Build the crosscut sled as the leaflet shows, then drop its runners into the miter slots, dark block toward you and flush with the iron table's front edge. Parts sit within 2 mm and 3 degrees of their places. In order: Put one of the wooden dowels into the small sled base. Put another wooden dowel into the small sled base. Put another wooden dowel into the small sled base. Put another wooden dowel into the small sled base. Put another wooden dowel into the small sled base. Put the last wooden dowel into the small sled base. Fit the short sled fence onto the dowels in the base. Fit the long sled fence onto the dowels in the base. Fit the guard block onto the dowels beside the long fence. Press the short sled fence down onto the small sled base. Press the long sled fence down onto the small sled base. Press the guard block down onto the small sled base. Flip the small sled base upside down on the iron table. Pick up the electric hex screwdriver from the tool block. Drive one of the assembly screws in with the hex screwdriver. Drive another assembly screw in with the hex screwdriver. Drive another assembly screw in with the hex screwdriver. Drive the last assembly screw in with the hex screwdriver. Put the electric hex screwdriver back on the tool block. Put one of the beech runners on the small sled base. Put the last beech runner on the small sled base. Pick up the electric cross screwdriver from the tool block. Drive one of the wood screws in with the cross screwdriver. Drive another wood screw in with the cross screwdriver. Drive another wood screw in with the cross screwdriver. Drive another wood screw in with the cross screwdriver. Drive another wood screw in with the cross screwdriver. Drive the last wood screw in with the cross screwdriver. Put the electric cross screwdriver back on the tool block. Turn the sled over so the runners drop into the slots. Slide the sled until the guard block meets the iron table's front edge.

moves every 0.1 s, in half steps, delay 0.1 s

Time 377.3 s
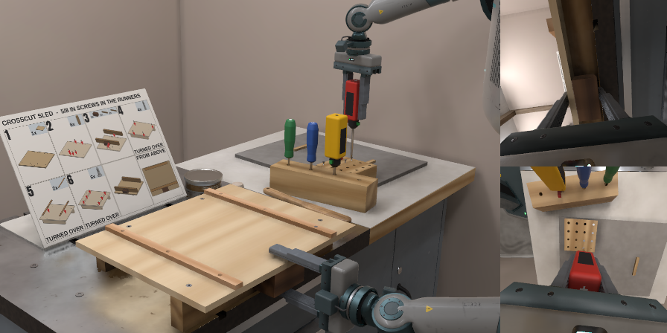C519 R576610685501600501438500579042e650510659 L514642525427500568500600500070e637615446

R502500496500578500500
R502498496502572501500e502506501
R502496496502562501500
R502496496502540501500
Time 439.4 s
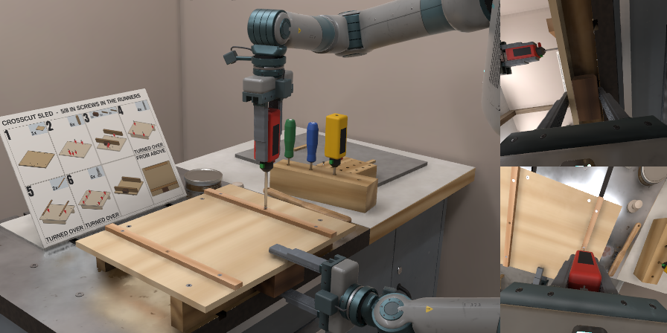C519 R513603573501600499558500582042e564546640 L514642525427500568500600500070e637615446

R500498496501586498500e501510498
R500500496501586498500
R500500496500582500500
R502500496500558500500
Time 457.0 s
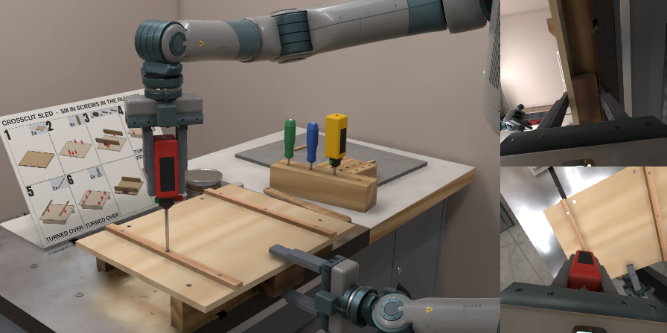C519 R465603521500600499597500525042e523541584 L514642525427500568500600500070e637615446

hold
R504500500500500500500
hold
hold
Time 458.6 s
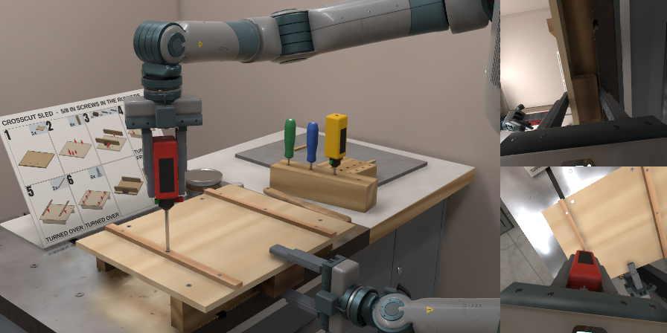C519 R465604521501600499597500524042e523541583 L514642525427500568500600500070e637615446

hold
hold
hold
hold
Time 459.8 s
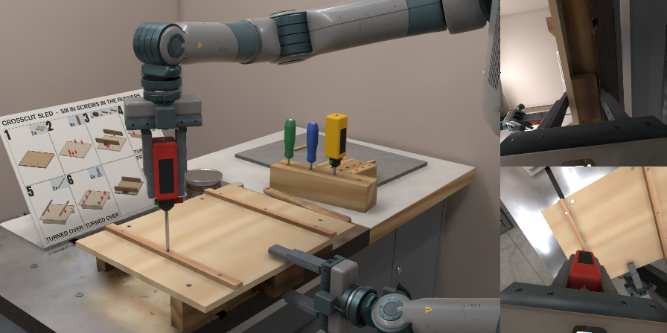C519 R465604521501600498597500524042e523541584 L514642525427500568500600500070e637615446

R504466502
R509464504
R531458527500496500500
R561456557500490500500
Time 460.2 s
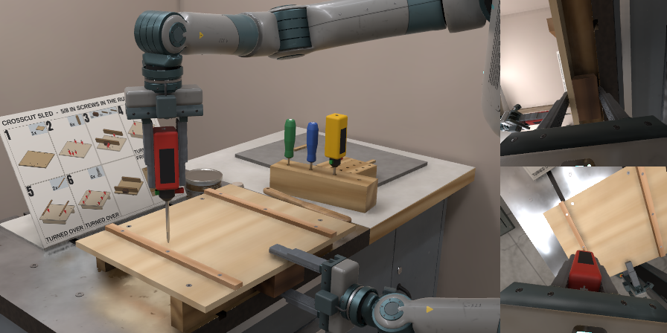C519 R466599521500600499597500524042e522539585 L514642525427500568500600500070e637615446

R592464589500486500500
R612478608498482499500
R621492615499482497500
R622496617501480498500
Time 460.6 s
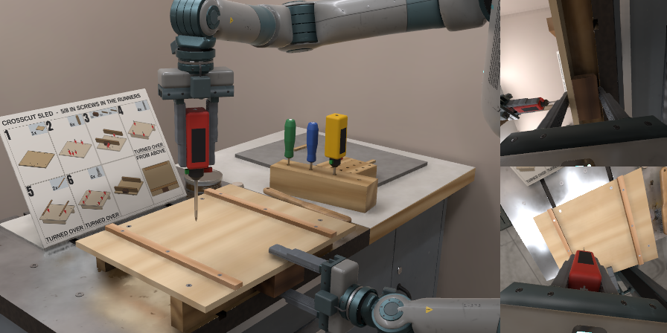C519 R481594536499600499595501532042e529538602 L514642525427500568500600500070e637615446

R620496614502482496500
R620494614502480496500
R620496614500482496500
R621496615501480498500
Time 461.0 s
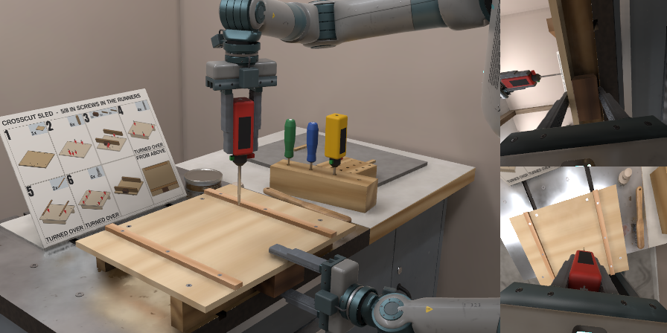C519 R501593556500600499590501543042e544539625 L514642525427500568500600500070e637615446

R621496615501482498500
R622494613501480498500
R620494612501482498500
R620494612501482498500e658464586
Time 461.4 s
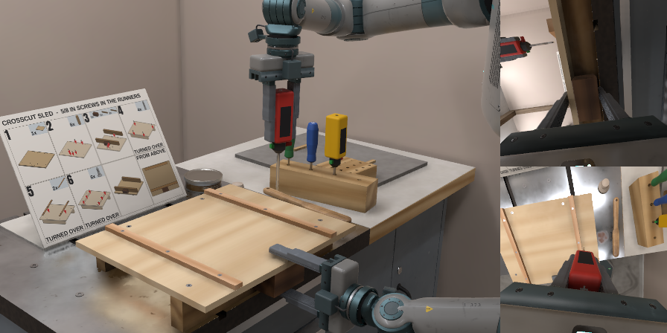C519 R521593577500600499585501553042e566538644 L514642525427500568500600500070e637615446

R620496612501482498500e671456579
R620494614501480498500e678450565
R620494612501480498500e686442553
R619494611501480498500
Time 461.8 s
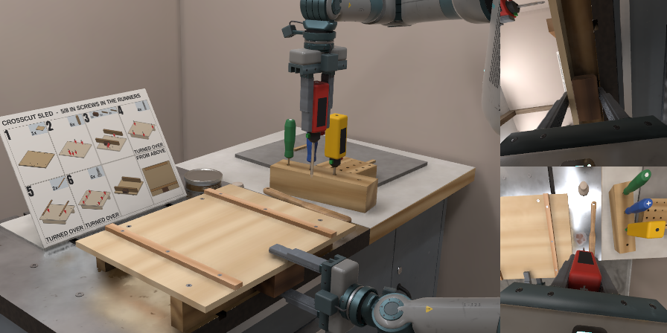C519 R542593597500600499578500562042e595531658 L514642525427500568500600500070e637615446

R620494609501482498500
R618496609501482498500
R615510605500482500500
R606526596500482500500
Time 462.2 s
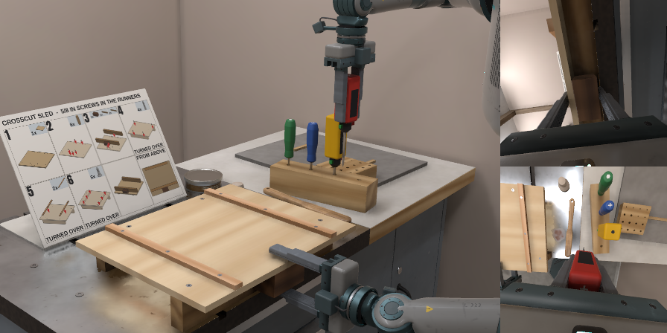C519 R562593617501600499571500571042e628519663 L514642525427500568500600500070e637615446

R576538567
R540538536
R513528509503498499500
R502512501
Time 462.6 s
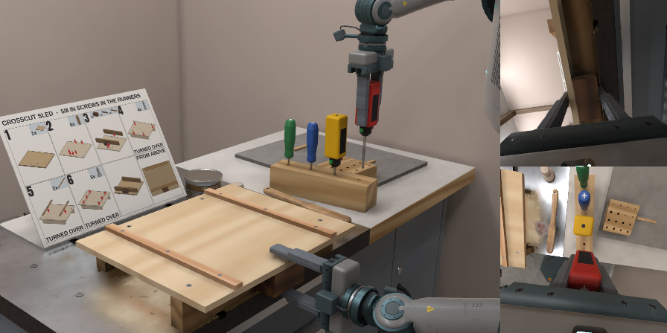C519 R574600628501600499566501575042e649510660 L514642525427500568500600500070e637615446

hold
hold
hold
hold
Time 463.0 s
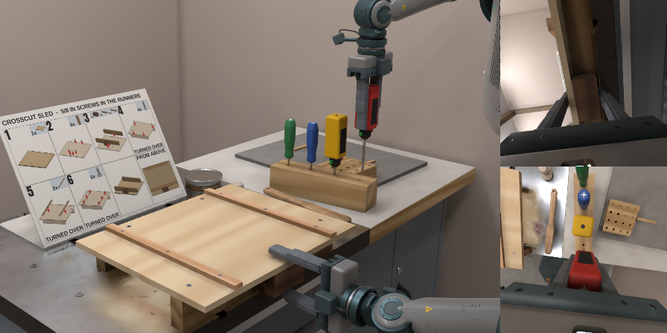C519 R574601628501600500566500575042e648510660 L514642525427500568500600500070e637615446

hold
R500496496
hold
R500496496
hold
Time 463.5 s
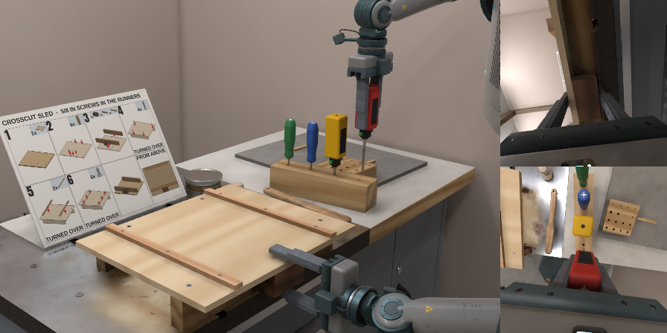C519 R574601628501600500566500575042e648510660 L514642525427500568500600500070e637615446

hold
R498506499
R495516502
R493524501498500499500
R495524502
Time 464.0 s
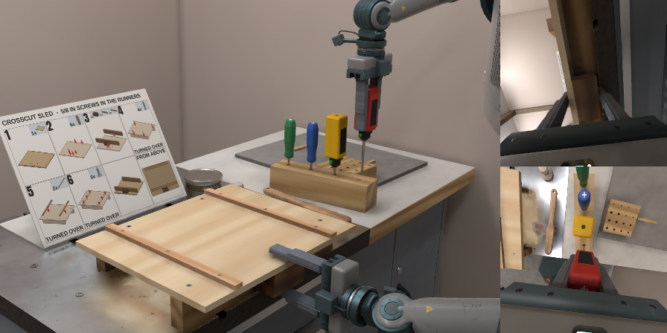C519 R573602628501600500566500575042e647510660 L514642525427500568500600500070e637615446

R498524499
R501522498
R502516496
R502512496
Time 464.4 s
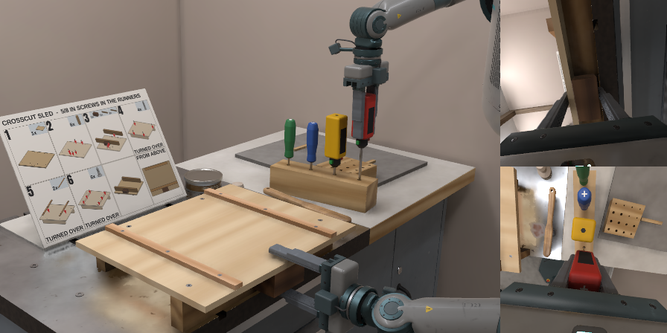C519 R573607629502600499566500575042e645512661 L514642525427500568500600500070e637615446

hold
hold
hold
hold
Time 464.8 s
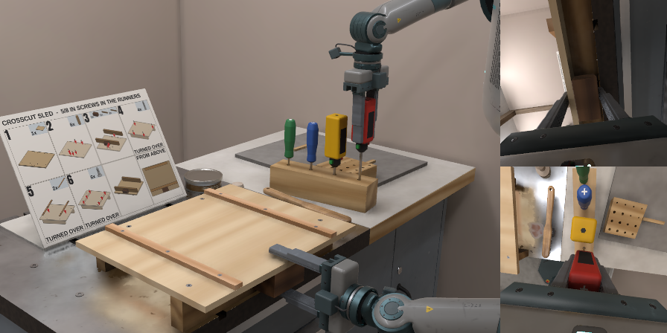C519 R573609629502600499566500575042e644512661 L514642525427500568500600500070e637615446

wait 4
R504516497
R504538497
R502554496
R502556496
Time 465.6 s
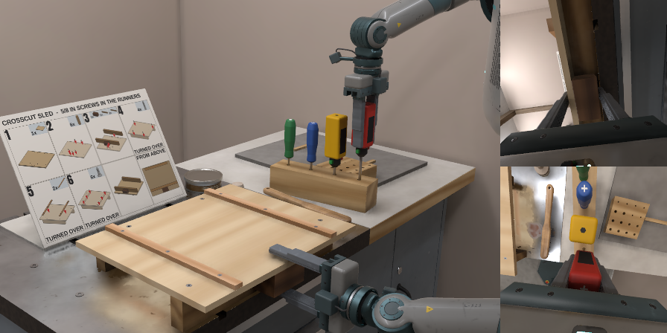C519 R573614629501600499566500575042e644513661 L514642525427500568500600500070e637615446

R502544496
R502530496
R502514496
hold
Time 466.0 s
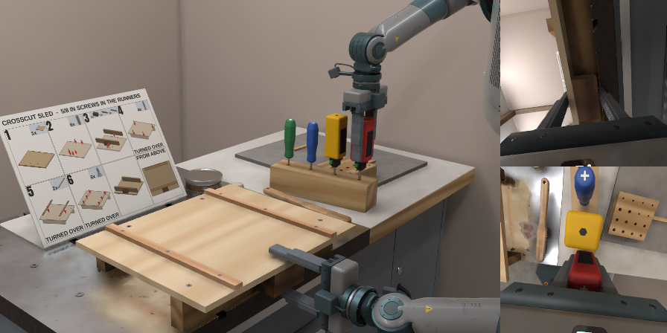C519 R573622629501600499566500575042e640516661 L514642525427500568500600500070e637615446

hold
hold
R502498496500500500524 L506500496502498501500
R502492496 L509500496502496501500e509492504
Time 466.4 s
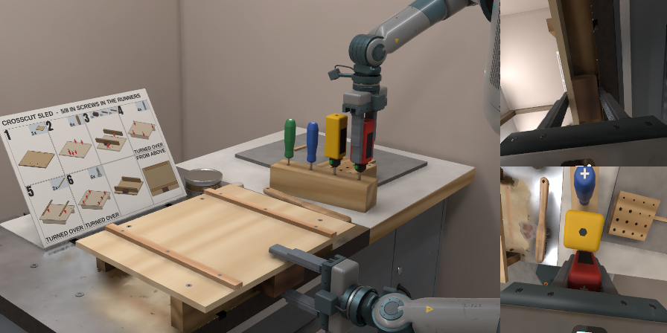C519 R573622629501600499566500575047e640517662 L514642525427500568500600500070e637615446

R502460496 Le508494502
R504424497 L504498496
R501396498
R502388496
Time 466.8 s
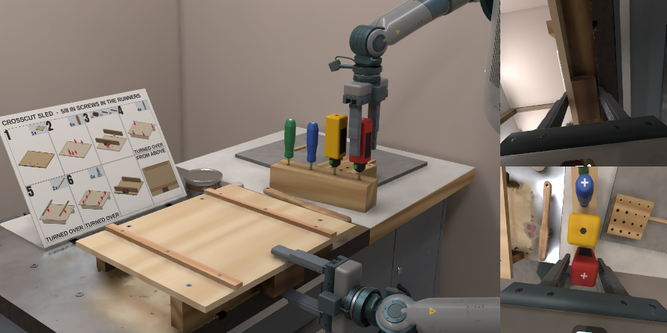C519 R573615629501600499566500575066e642514661 L515642524426500567500600500070e638614446

R501388498
R501392498 L501498498500500500460
R491406509 L501498498500500500460
R479422519 L501498498500500500460
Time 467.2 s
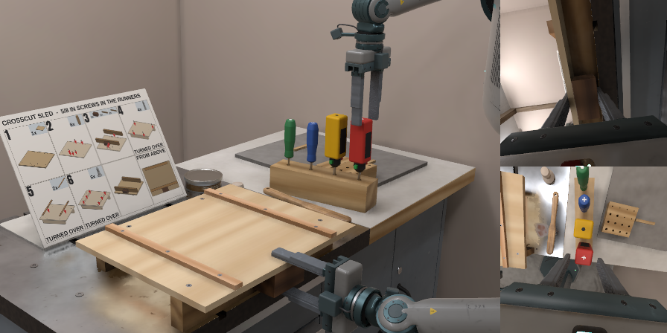C519 R572596629501600499566500575066e648509660 L515642524426500567500600500059e638614446

R460446536 L501498498500500500460
R452464543 L501498498500500500460
R461482534
hold
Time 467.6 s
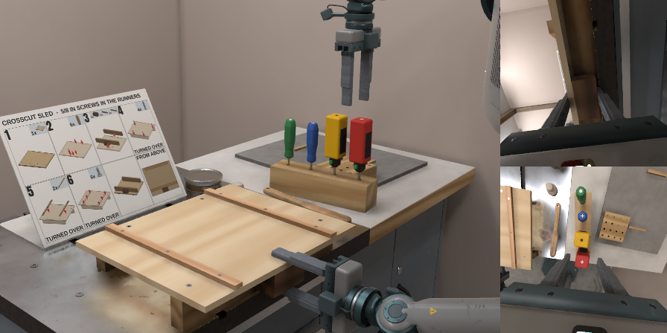C519 R566587635501600499566500575066e646509660 L515642524426500567500600500059e638614446

hold
hold
hold
hold
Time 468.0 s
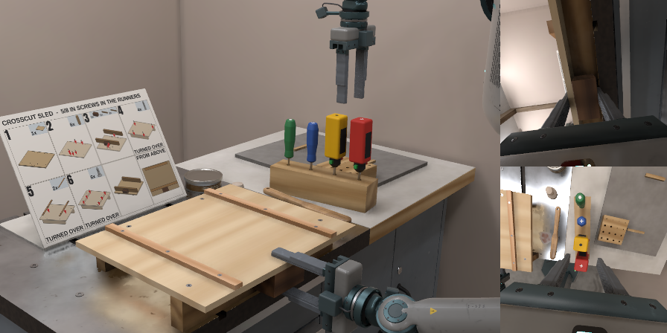C519 R564586636501600499566500575066e644510661 L515642524425500567500600500059e638614446

R501498498
hold
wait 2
L500490500499500497500
L497482501496500496500e490506466
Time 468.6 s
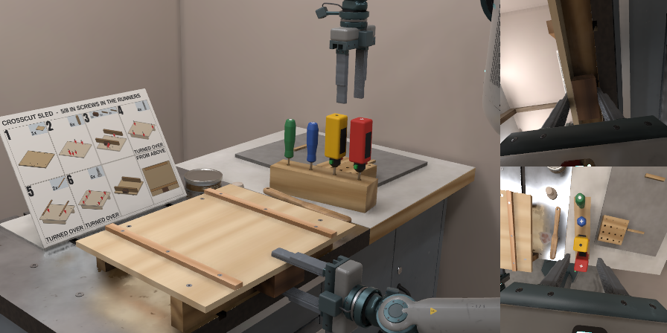C519 R564586636501600499566500575066e644510661 L515642524425500567500600500059e638614446

L496476503495502493500e479510444
L496472504493502492500e461514418
L496468504495500493500e442516397
L491454513497502496500e392522363
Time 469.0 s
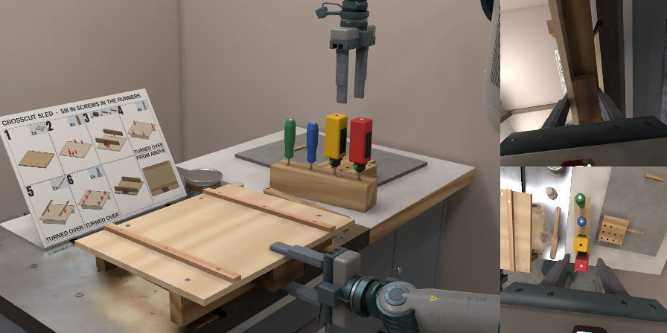C519 R564586636501600499566500575066e644510661 L514639525425505566504600497060e637615440

L491454513499502497500e331518328
L496462500496504496500e299502330
L494458495495504493500e314486375
L493448496490504488500e330478415
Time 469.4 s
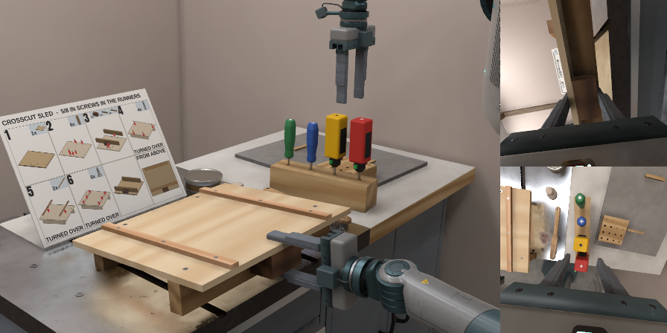C519 R564586636502600499566500575066e644510661 L513634527425511565508599493060e613618414

L491440504488504485500
L491438509488504485500
L487430513487502482500
L475410523480502477500e361482535
